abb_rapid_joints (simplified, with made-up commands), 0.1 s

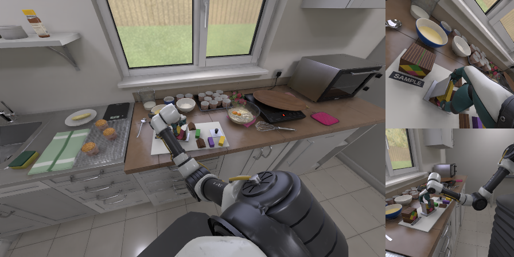R joints 30 5 91 -22 -94 37, 539 -345 992, -4 -3 -100, 69 -72 0, 52, tips 15 13 125, 23 81 126, 6 80 125, -10 41 61, -21 40 55. Torso joints 419. Base. Head -40 43. Camera 58 -57 1527, 55 -47 -69, -64 -77 0
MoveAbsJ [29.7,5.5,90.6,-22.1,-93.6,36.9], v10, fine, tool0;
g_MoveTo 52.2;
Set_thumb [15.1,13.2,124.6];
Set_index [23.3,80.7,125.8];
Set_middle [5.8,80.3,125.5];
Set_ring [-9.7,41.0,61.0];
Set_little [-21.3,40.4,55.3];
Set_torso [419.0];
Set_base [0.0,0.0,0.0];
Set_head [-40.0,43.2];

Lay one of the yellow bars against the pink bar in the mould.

MoveAbsJ [29.3,5.1,89.6,-22.5,-92.3,37.5], v80, fine, tool0;
g_MoveTo 37.6;
Set_thumb [15.3,17.1,124.5];
Set_index [23.1,79.1,125.7];
Set_middle [5.8,78.0,125.2];
Set_ring [-9.8,41.1,60.8];
Set_little [-20.5,39.7,55.8];
Set_base [0.0,0.2,0.0];
